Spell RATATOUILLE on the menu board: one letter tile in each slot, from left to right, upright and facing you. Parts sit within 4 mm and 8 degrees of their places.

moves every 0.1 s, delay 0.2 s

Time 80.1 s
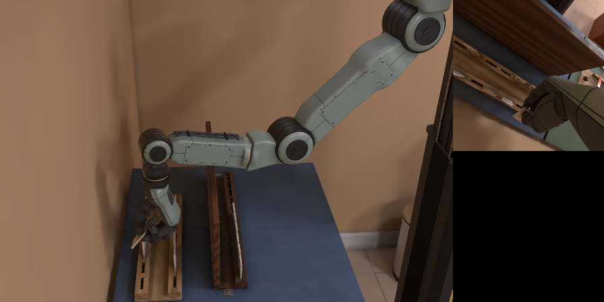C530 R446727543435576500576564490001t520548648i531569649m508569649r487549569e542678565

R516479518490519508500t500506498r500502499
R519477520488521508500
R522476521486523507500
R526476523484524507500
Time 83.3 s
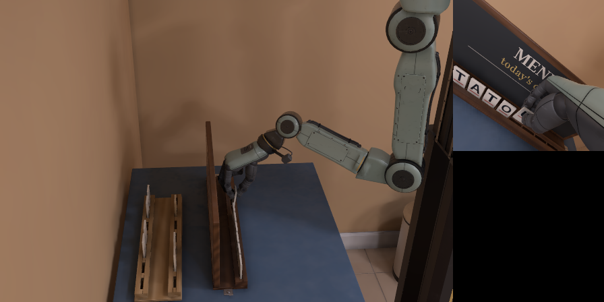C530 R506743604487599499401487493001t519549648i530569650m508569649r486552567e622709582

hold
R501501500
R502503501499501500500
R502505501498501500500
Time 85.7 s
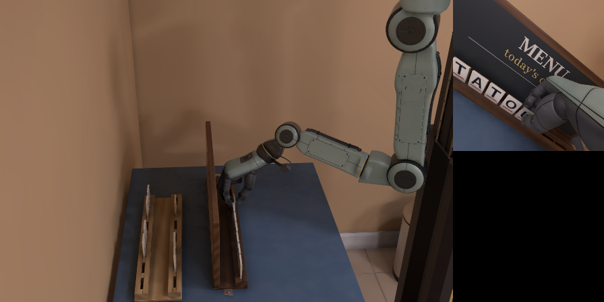C530 R506749604485599498401485494004t519546649i530569650m508570649r486552567e624708581

R501494500t501488500i500510500m500510500r500499506
R502487500m500507501r500499506
R504479500i500503501m500502501r500499506
R506472500500499501500r500499505
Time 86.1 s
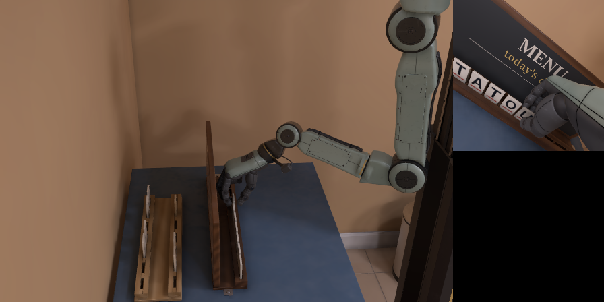C530 R506747604484599498401484494023t519536649i530578649m508578649r486551572e624708581

R508462498503497502500i500499500r500498505
R509453495506494504500
R505447491509490506500
R498445488513486508500
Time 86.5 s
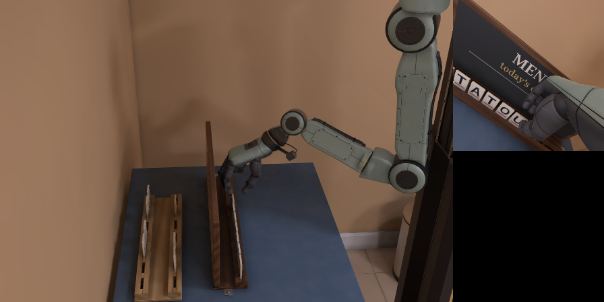C530 R509733603481598501402481491027t520533649i530579650m508579650r486549579e625708580

R489447485516482509500
R482452483518480510500
R474460482520479509500
R468470481521479507500
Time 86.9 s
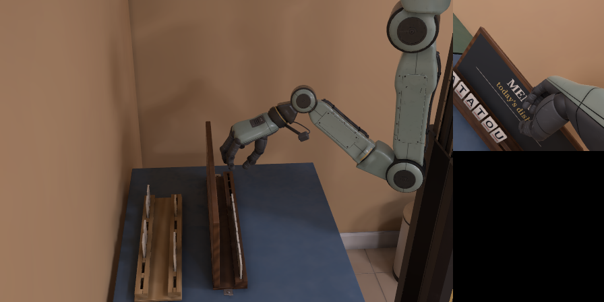C530 R506709598467593515410474464027t520533649i530579650m508579650r486548579e618709584

R463483480521479505500
R459495480521479502500
R457506480521479499500
R457514481521480497500
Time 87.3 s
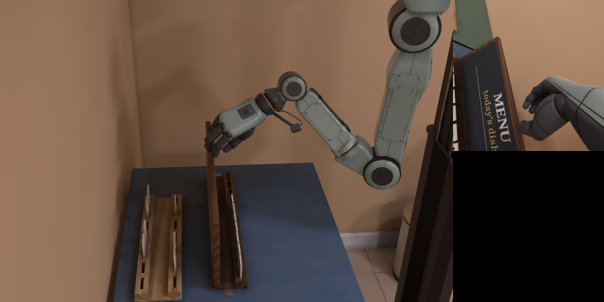C530 R491698590451581531430484430027t520533649i530579650m508579650r486548579e600708587

R459520481521480495500
R462523481521479494500
R465525482521479492500
R467526482520479491500
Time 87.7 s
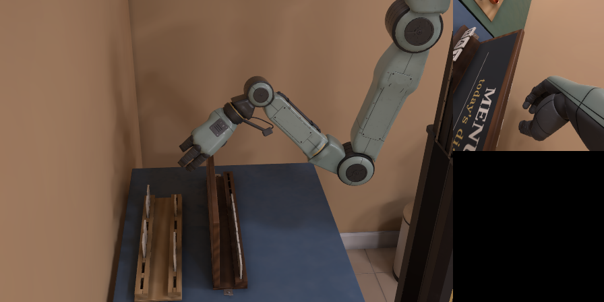C530 R472704582444572540455515412027t520533649i530579650m508579650r486548579e581704586

R470526483518478490500
R474525484517478490500
R478523485517477489500
R481521485516477488500
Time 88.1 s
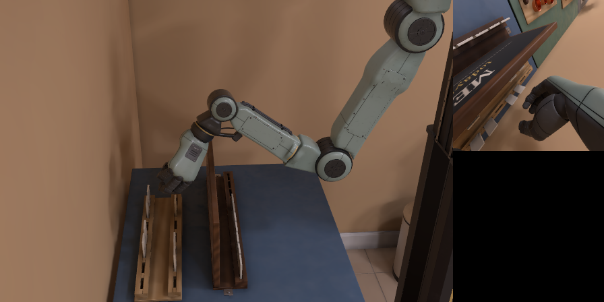C530 R457715574440568543490546412027t520533649i530579650m508579650r486548579e565698581

R484519485515477488500
R486517486514476488500
R488516487512476488500
R491514487511476487500
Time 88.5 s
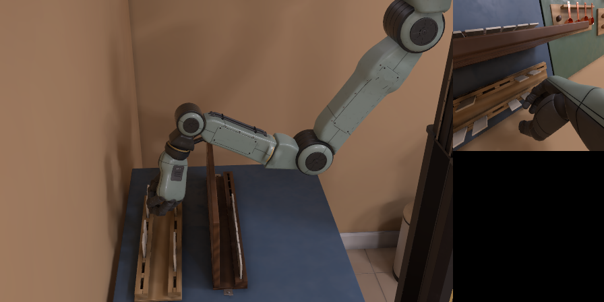C530 R449725567438568538529565430027t520533649i530579650m508579650r486548579e551689576

R493513488510475487500
R495512487509474487500
R497512488508474488500
R498512489507474489500
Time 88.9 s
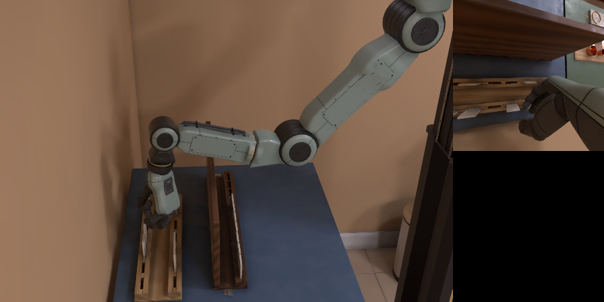C530 R445731561439575526564566460027t520533649i530579650m508579650r486548579e540678570

R498511490505478491500
R499508492503482493500
R499506495502486495500
R499505496502491497500
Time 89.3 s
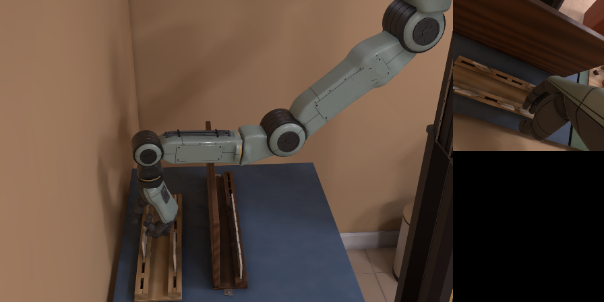C530 R444737556444582513582557493027t520533649i530579650m508579650r486548579e533669566

R500502498501495499500
hold
hold
R500500500
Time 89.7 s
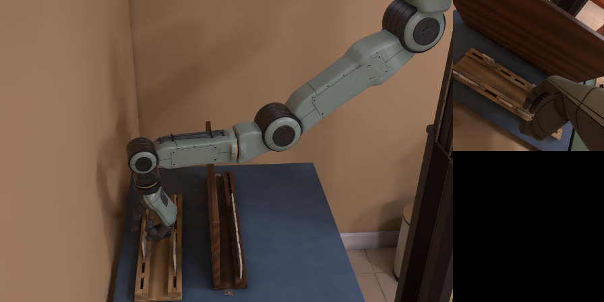C530 R444739554446584508584553505027t520533649i530579650m508579650r486548579e532667565

Ri500501500m500499500
R500506500t500504500i500497500m500496500
R500514500t500505500i500496500m500495500
R500518500m500495500
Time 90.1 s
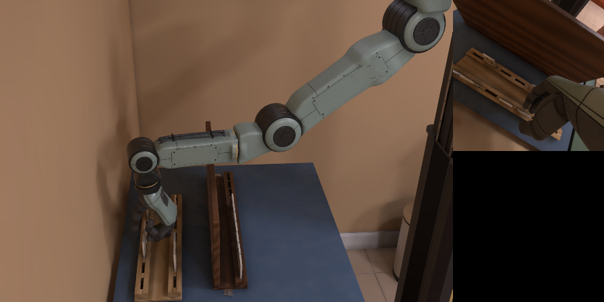C530 R444739554446584508584554505026t520533649i530579650m508578650r486548579e531666565

R500518500t500504500i500496500m500494500
R501515500t500504500i500496500m500494500
R503509500t500504500i500496500m500494500
R503504500t500504500i500496500m500494500
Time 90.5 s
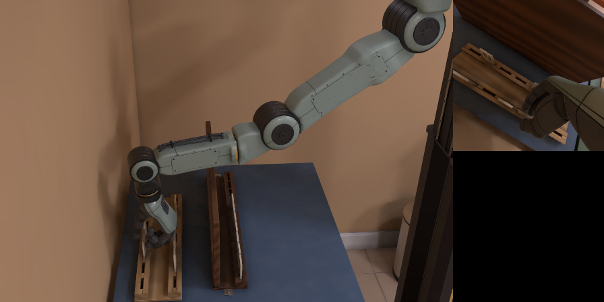C530 R444747554446584508584553505015t520539649i530574650m508572650r486548579e530664564

R503501500t500499500i500496500m500500499
R502501500i500496500
R501501500i500495500m500501499
Ri500495500
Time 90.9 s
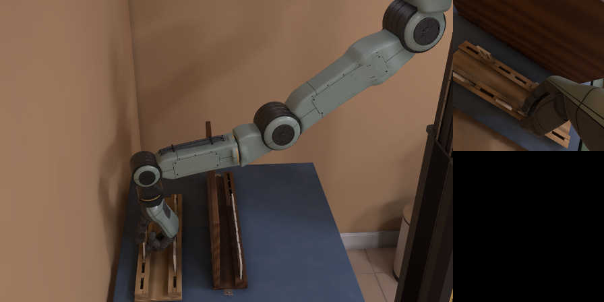C530 R446748554446584508584553505009t520540649i530569650m508568650r486548579e531666565

Ri500495500m500501501
R501495500t500503499i500499499m500499500
R503487500t500508498i500499499m500498499r500500498
R502478500t501511497i499497498m500496498r500500496
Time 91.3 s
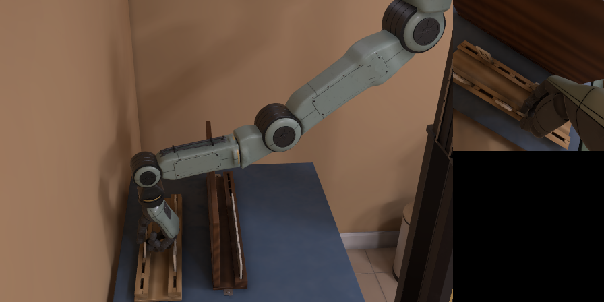C530 R446748554446584508584553505009t520539649i531565650m508569650r486548579e532667565

R498471500500501500500t501510497
R497468503499504503500i499496499m499497499r500500496
R499470507498509507500t500506499r500500497
R502473510498512508500r500500497
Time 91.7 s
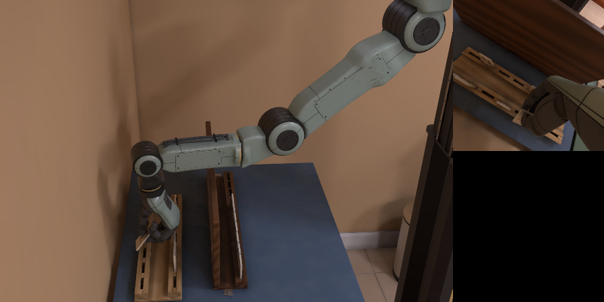C530 R446737554446584508584554503002t520545647i530564649m508567649r486548576e534670566

R504473511497514509500m500497499r500501497
R509475514496518510500t501507498i499495498m500496499r500501497
R513478517495520510500
R517478518493522510500r500501497
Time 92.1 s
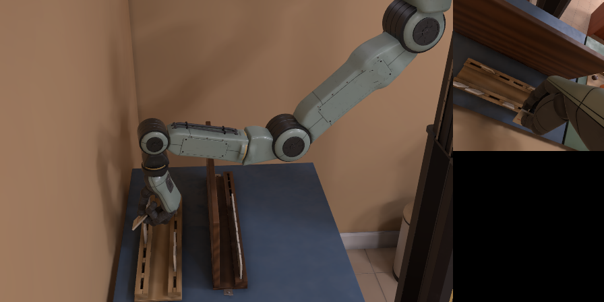C530 R447725559437576516575564485001t520545648i530564650m508567649r486549572e541679569

R520477520492524511500
R523477522491525511500
R525477523489525511500m500496498r500502499
R527476524488526512500
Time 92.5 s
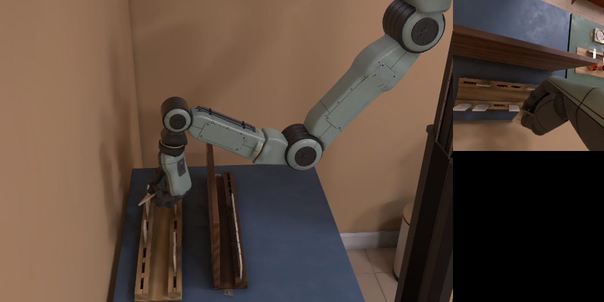C530 R455714568434569530553571455001t520545648i530564650m508566649r486550569e552689575

R528476525487526512500
R530476525486526511500
R531477525486525511500
R531478526485525511500
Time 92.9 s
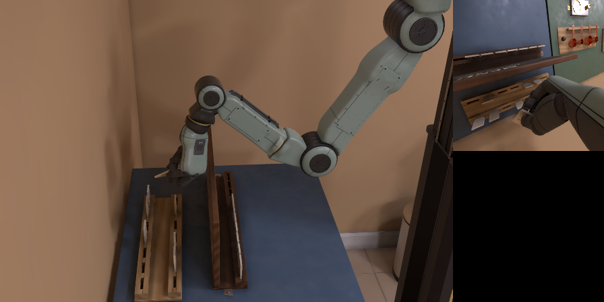C530 R467703579436564542518566427001t520545648i530564649m508566649r486552568e564697582

R532478526484525510500
R533480526484524509500
R533483526483524509500
R532488526482524508500
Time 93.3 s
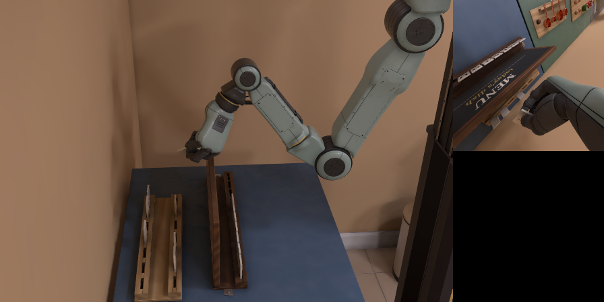C530 R482693590443566549478546414001t520545648i530564649m508566649r486552568e576702587

R531494526481524506500
R528502525481524504500
R525511522480523501500
R521520520479522499500
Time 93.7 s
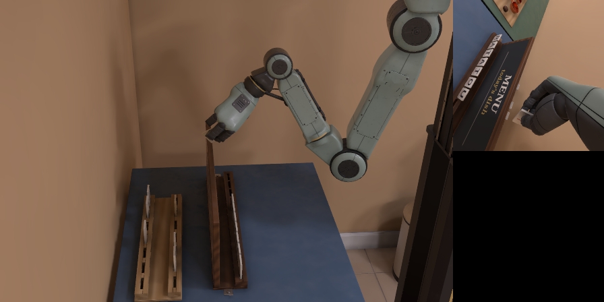C530 R496689602454574548443517419001t520545648i530564649m508566649r486552568e589706591

R516527519479521498500
R513532517479521497500
R511535516478521496500
R509539515478520496500
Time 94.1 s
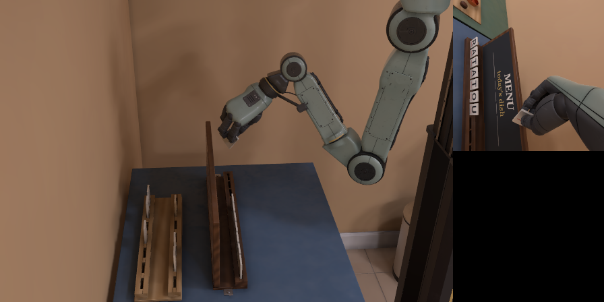C530 R505699610469589534419494441001t520545648i530564649m508566649r486552568e603709589

R507542514479520496500
R503546512479520496500
R498551509480519496500
R493549505485514497500
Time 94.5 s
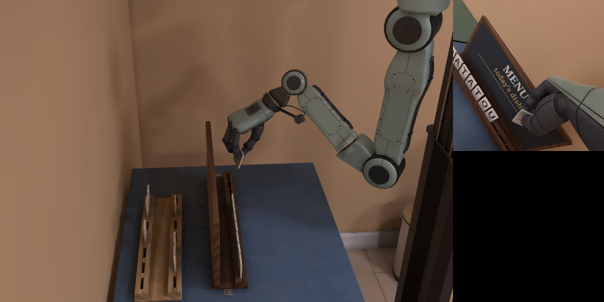C530 R510718615482598508405485473001t520545648i530564649m508566649r486552568e612709586

R491541501491508498500
R491531498496504499500
R493523496t500508498r500500499
R495513497
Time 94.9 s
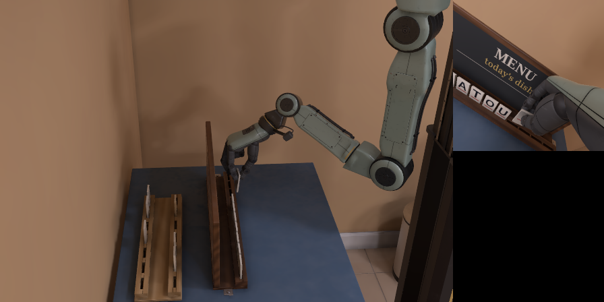C530 R507738616487599490401487494001t520545648i530564649m508566649r486552568e614709584

R498505499
hold
hold
hold
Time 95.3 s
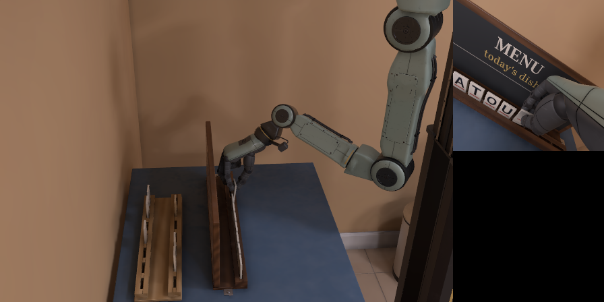C530 R505743616487599490401487495001t520545648i530564650m508566649r486552567e614709584

R498500500499504500500
R497501500497507500500
R498501500497505500500
R500501500
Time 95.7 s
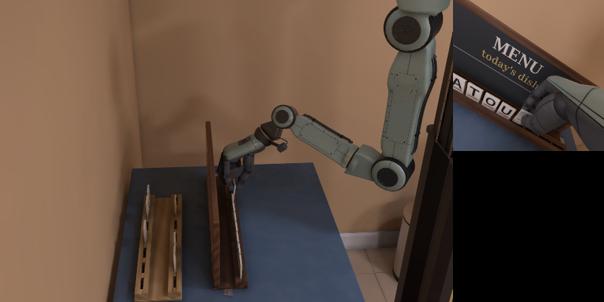C530 R505743616487598489401487500001t520545648i530564650m508566649r486552567e615709584

R500502500
R500503500
R500504500
R500506500
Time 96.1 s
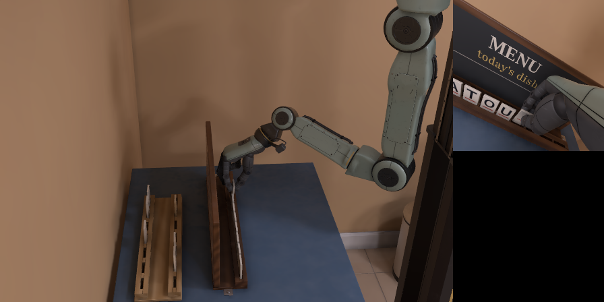C530 R504744616486598488401486502001t520545648i530564650m508566649r486552567e615709584

R499508500
R498509500
R497507500
R498506500
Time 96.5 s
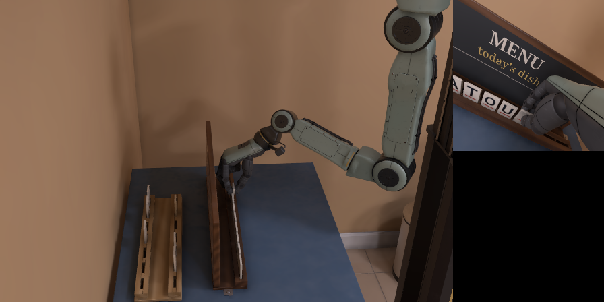C530 R504747616486598488401486502001t520545648i530564650m508566649r486552567e615709584

R499504500
hold
hold
R501499500t500506498i499496499m500497499
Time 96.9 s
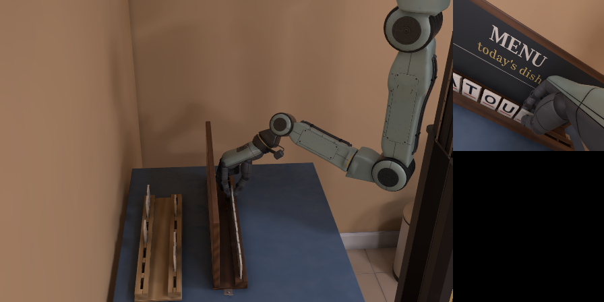C530 R503749616486598488401486502001t520545648i530564650m508566649r486552567e615709584

Rt500502500i500499500m500499500
R501499500500500501500t500499500i500501500m500501500
hold
R500500500500500501500t500499500
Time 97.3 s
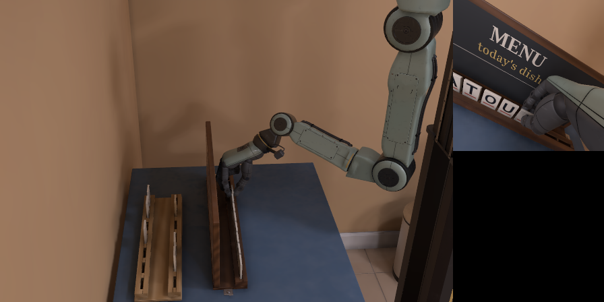C530 R504749616486598488401486502003t520544649i531565650m508567650r486552567e615709584

R500500500500500501500t500499500i500501500m500501500
R500500500500500501500t500497500i500503500m500503500
R500498500t500493500i500509500m500507500r500498504
R501493500t500490500i500512500m500510500r500497507
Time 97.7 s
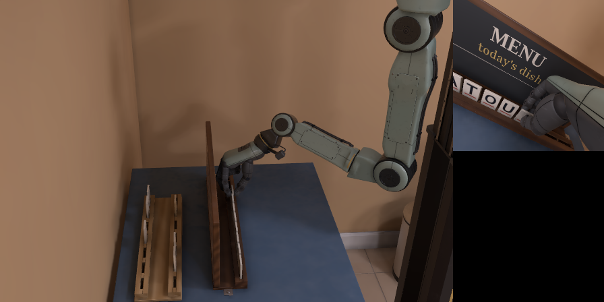C530 R504748616484598488401485502006t519543649i530566650m508568650r486552567e616709583

R502486500i500510500m500509500r500497509
R505479500t500496500r500499507
R507471499501499501500r500500505
R510461496505496502500r500500503
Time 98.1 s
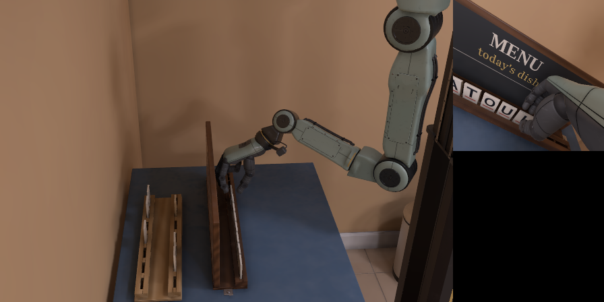C530 R505743616484598488401484502026t519533648i530578650m508579649r486548576e616709583

R512452492509491503500r500500502
R507447486514486504500
R500447482518481505500r500500501
R492452480520478505500
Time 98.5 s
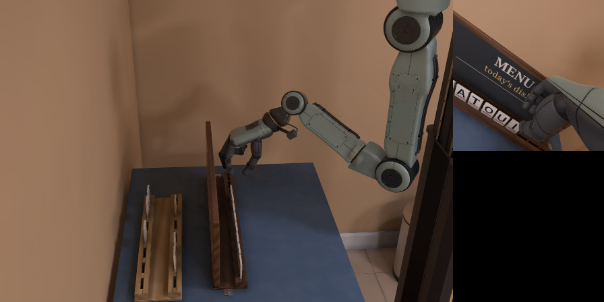C530 R509722613480598499403480487027t519533649i530579650m508579649r486549579e616709583

R485459479520477504500
R479465478520476504500
R474471477520476503500
R470479476520477502500
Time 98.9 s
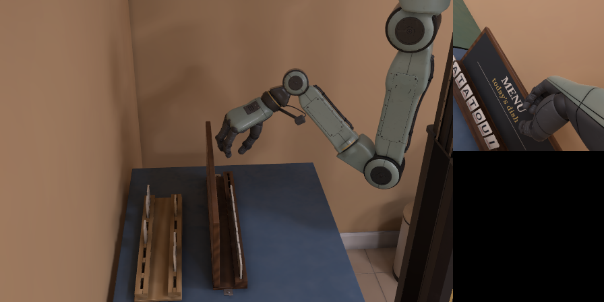C530 R503703604469593521416483449027t519533649i530579650m508579649r486549580e605709588

R467487475520476500500
R465496475520476497500
R465503476519477495500
R467511476518477493500
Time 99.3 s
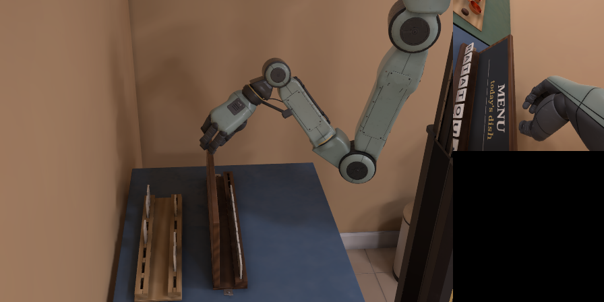C530 R488697594459583536440505420027t519533649i530579650m508579649r486549580e586706590

R469516476517476491500
R471520477516476489500
R473523478516476488500
R475525478515476487500
